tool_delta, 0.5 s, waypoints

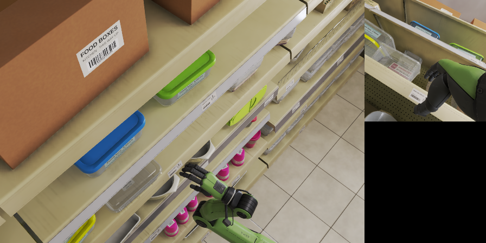R 15 1337 559, -79 43 44, -38 -90 21, 74, tips 15 2 124, 21 91 126, 4 91 125, -12 92 122. Camera 1579, 0 86 52, 100 1 0

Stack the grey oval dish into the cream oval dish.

R500392552500500500501t500500500i500500500m500500500r500500500
